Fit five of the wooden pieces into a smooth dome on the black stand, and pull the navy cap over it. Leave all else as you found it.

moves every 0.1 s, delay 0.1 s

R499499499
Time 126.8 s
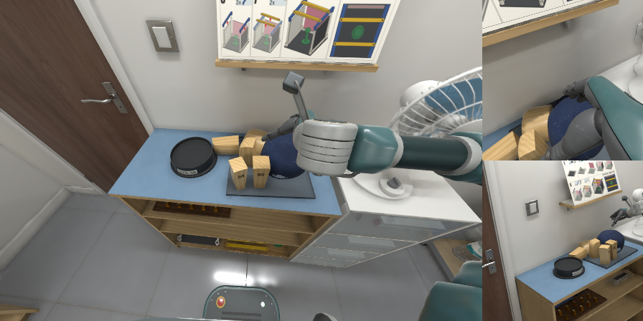C548 R527568341457567560577494563096t515488623i521606624m504606625r487607622l472604602e608542281

B500503500
B500512500
B501525500
R495500499 B502538500
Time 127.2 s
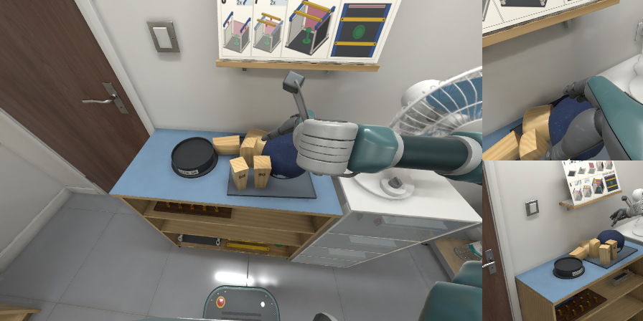C548 R527568341456567560577494563096t515488623i521606624m504606625r487607622l472604602e608542281

B502549501
B502557501
B502563501
B503566500
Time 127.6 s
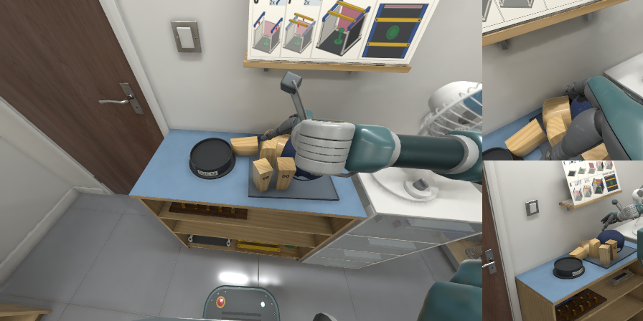C548 R526568341457567560577494563096t515488623i521606624m504606625r487607622l472604602e607542281

B503568500
B502566500
B502563501
B502556501
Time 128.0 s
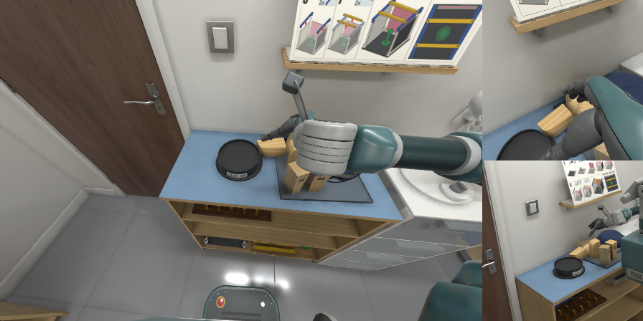C548 R527568341457568560577494563096t515488623i521606624m504606625r487607622l472604602e611542280

B502548500
B501538500
B501527500
B500515500
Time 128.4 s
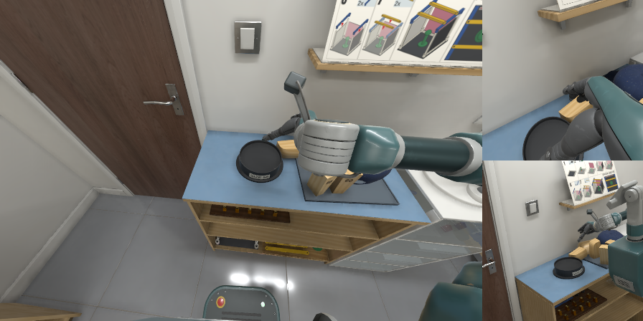C548 R528568341457568560577494563096t515488623i521606624m504606625r487607622l472604602e609542280

hold
hold
hold
hold
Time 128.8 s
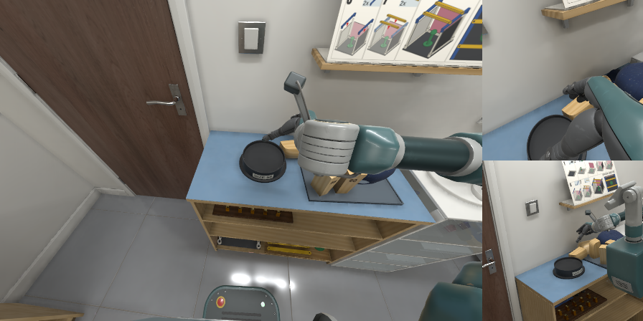C548 R527568341457567560577494563096t515488623i521606624m504606625r487607622l472604602e608542280

hold
hold
hold
hold
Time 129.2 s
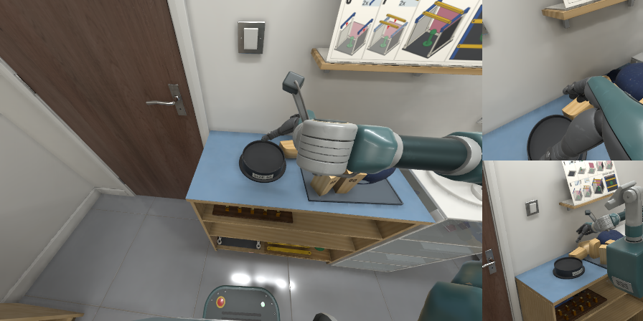C548 R527568341457567560577494563096t515488623i521606624m504606625r487607622l472604602e608542281

hold
R499497499e501497498
R498491499e501492499
R498485499e501487499
R498480499e501483499
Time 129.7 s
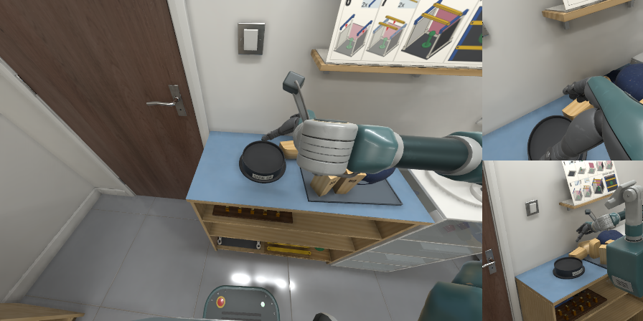C548 R527568341457567560577494563096t515488623i521606624m504606625r487607622l472604602e608542281

R499475499e502478498
R499472499e502475497
R499475499e502477498
R499477498e501479498
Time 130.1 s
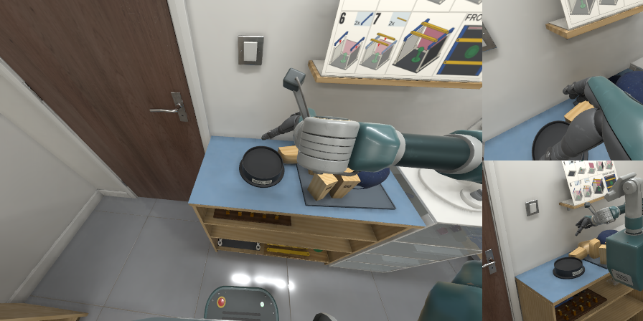C548 R527566341457567560577494563096t515488623i521606624m504606625r487607622l472604602e608541281

R499479499e501480498
R499480499e501481498
R498479499e501481499
R498478499e501480499
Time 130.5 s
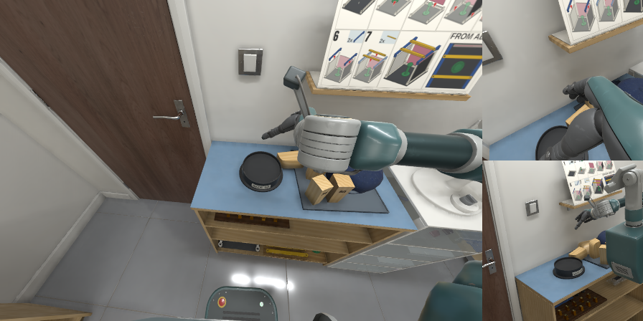C548 R527566341457567560577494563096t515488623i521606624m504606625r487607622l472604602e608541281

R498478498e502479498
R499480498e502480498
R499478499e502479498
R499477499e502478498
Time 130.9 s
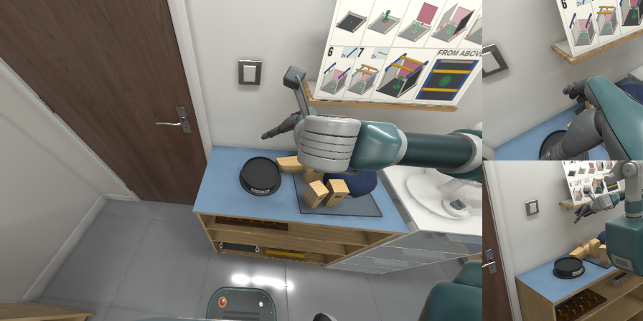C548 R527567341457567560577494563096t515488623i521606624m504606625r487607622l472604602e608540281

R499476499e501477498
R498476499e501477498
R498479499e501480498
R498482499e502483498
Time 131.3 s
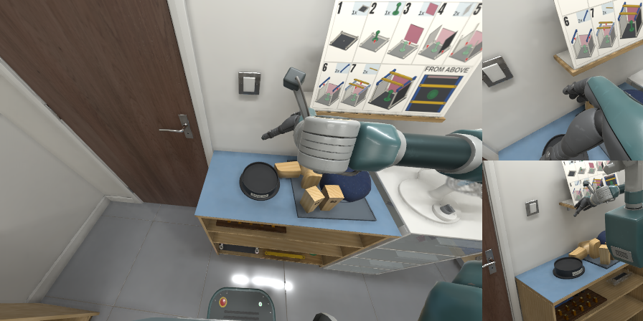C548 R527566341457567560577494563096t515488623i521606624m504606625r487607622l472604602e607541281

R499484499e502485498
R499488498e502486498
R499494498
hold
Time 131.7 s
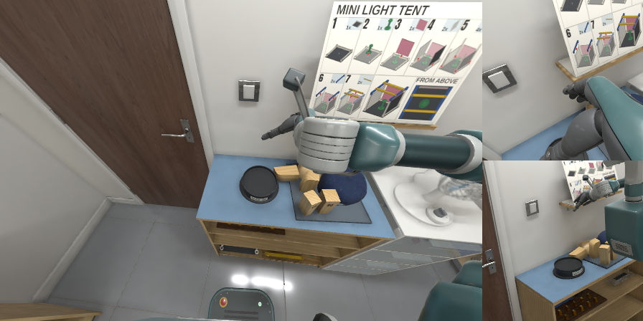C548 R527567341457567560577494563096t515488623i521606624m504606625r487607622l472604602e608541281

hold
hold
hold
R505510507491506508500t500502501i500498501m500498500r500498500l500499501
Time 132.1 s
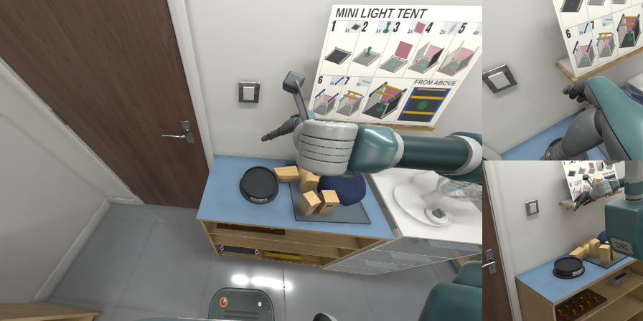C548 R527568341457567560577494563096t515488623i521606624m504606625r487607622l472604602e608541280

R511522515482512516500t500505501i500495501m500495500r500495500l500497502
R515527517478515520500t500504501m500495500
R514526514479514520500t500505501i500495500m500495500r500495500l500497501
R512523511480514521500t500506501i500498500m500499500l500497502
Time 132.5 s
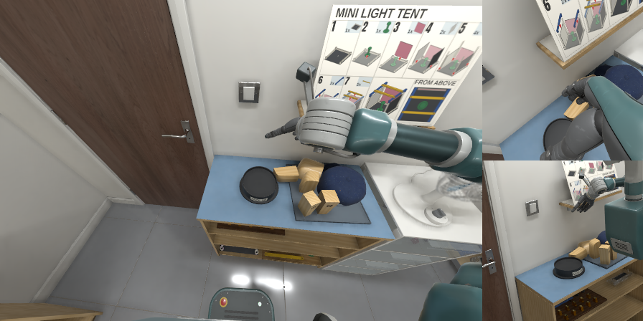C548 R532577346450571550584525547094t515492624i521600625m504602625r488602622l472602604e609545280

R509522509480515522500t500516502i500493501m500497500
R507520508480515523500t500503500i500498500m500499500r500499500l501500500
R506519507481514523500t500496499i500501500m500498500l500499500
R504516505483514523500
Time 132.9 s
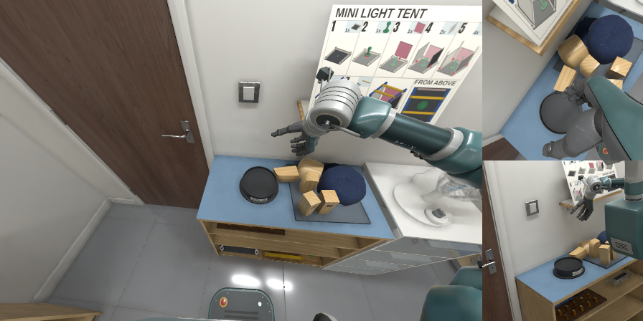C548 R535586350437566542577562517081t515502625i521595626m504599625r488599622l472599605e610549278

R502514503484514524500l500499501
R501512502484514525500l501498501e506508491
R500511503485514526500l501499501
R498509503486514526500l500501500
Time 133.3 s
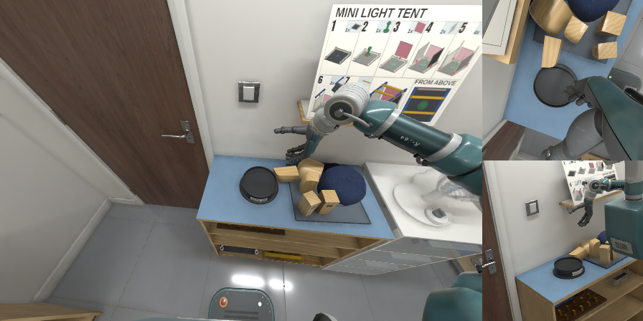C548 R536591352425551542550585486088t515495624i521599626m504598625r488599622l473597606e612554275

R497509502486515526500
R497506502487515526500
R496505502488515526500
R496504502489516526500
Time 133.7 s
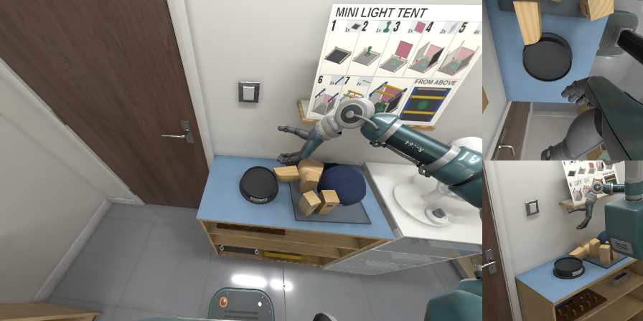C548 R535594354420531552510592461088t515495624i521599626m504598625r488599622l472598606e614559271

R495504502490516526500
R495504502491517526500
R494504501491518526500
R494504500491519526500
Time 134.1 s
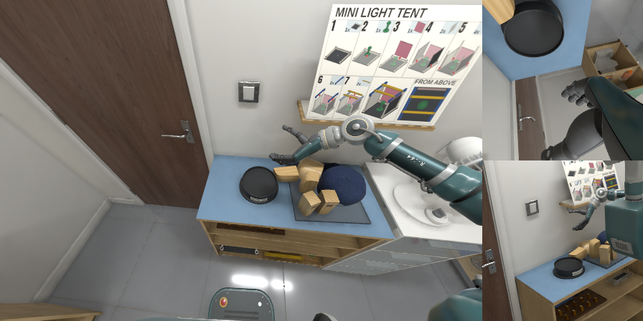C548 R533595356427510568466580451088t515495624i521599626m504598625r488599622l472598606e616565266

R494505500491520525500
R495506500491521523500
R495507500491522522500
R496507500492523521500
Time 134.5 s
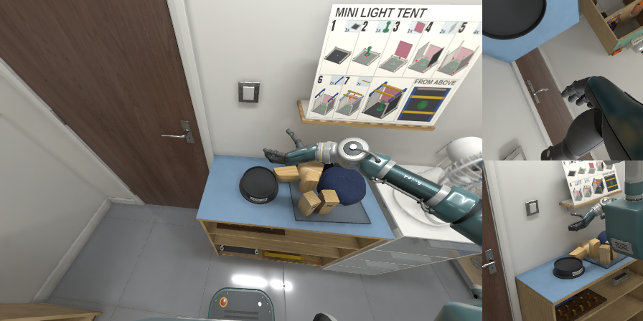C548 R533597358449498586428555458088t515495624i521599626m504598625r488599622l472598606e618570260

R498508501491524520500
R501510502490525519500
R503511504490526519500
R505513507490526518500
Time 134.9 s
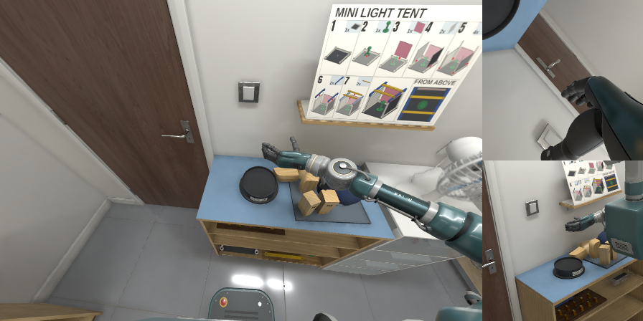C548 R534602359483501598405527483088t515495624i521599626m504598625r488599622l472598606e618574257

R508513510490526517500e491521503
R511514512490527516500
R513516513490527516500
R514518516490527516500
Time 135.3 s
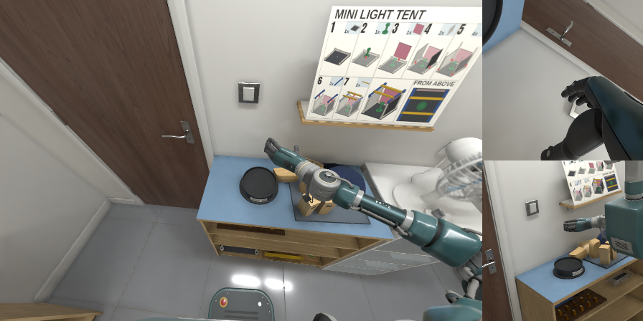C548 R540609364519517597402502519088t515495624i521599626m504598625r488599622l472598606e614583258

R516519518490527517500
R516521518490527517500
R515522517490527516500
R513523516490526516500e478519520
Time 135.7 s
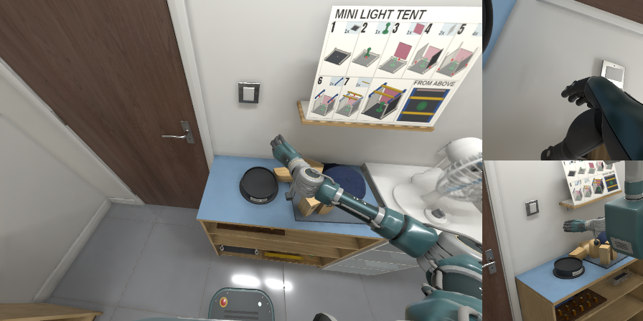C548 R549620371550541576421484560088t515495624i521599626m504598625r488599622l472598606e605595266

R511525514489526517500
R508527512489526517500
R504529508488526517500
R500529504488523515500
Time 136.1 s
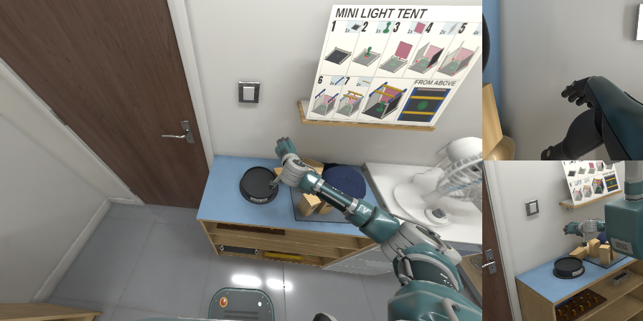C548 R553631375559563551449481584088t515495624i521599626m504598625r488599622l472598606e597601272

R497528501489521514500
R495526498490519513500
R495523497490517511500
R496514497494510506500
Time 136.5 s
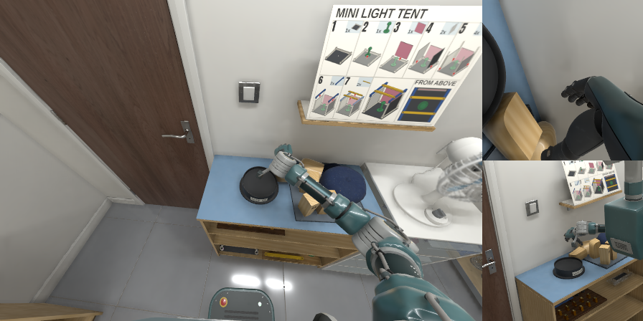C548 R553643374556580521480488597088t515495624i521599626m504598625r488599622l472598606e586607277

R497504499498504502500
hold
hold
R499499499
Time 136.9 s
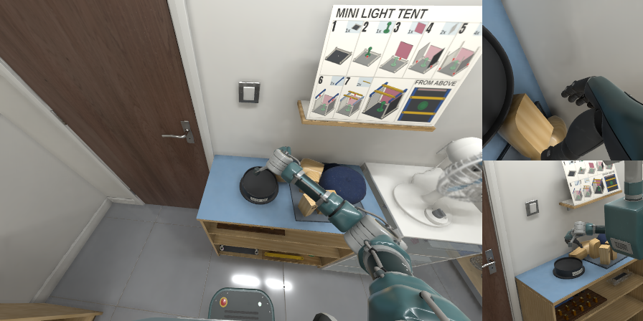C548 R552646374554583514487492599088t515495624i521599626m504598625r488599622l472598606e582609279

hold
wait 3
R501512497494504500500t500505500i500495500m500495500r500495500l500495502
R502526495489507500500
R501531497491506500500t500505500m500495500r500495500l500495502e488503506
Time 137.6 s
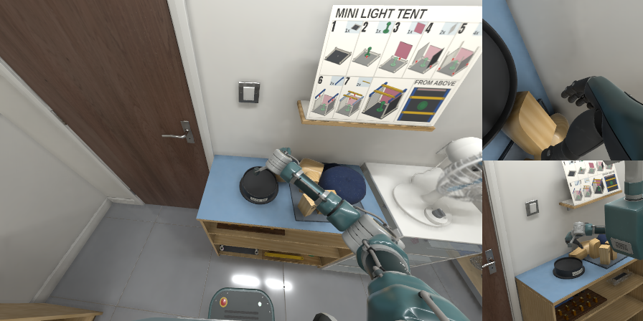C548 R552649373554584508490497599083t515498624i521595626m504596625r488596622l473594607e581609280

R500527498t500505500i500496500m500495500r500495500l500494501
R500523498t500505500i500496500m500495500r500495500
R499522498500500500500t500505500i500496500m500495500r500495500l499497500
R499520499t500505500i500496500m500495500r500495500l499501499
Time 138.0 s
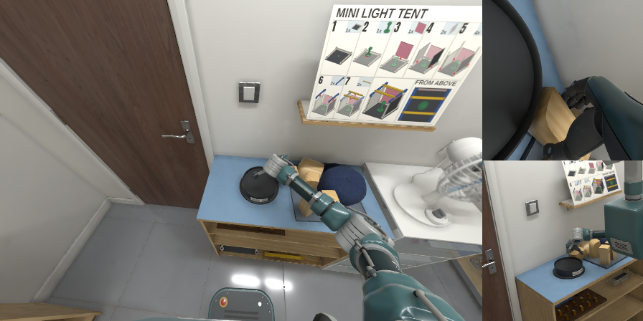C548 R553661372554584501494502600071t515504624i521590626m504589625r488590622l474584611e577611280

R498517500t500505500i500496500m500495500r500495500l499503498
R499510500t500504500i500496500m500495500r500495500l499504498
Rt500504500i500496500m500495500r500495500l499508498
Rt500505500i500496500m500495500r500495500
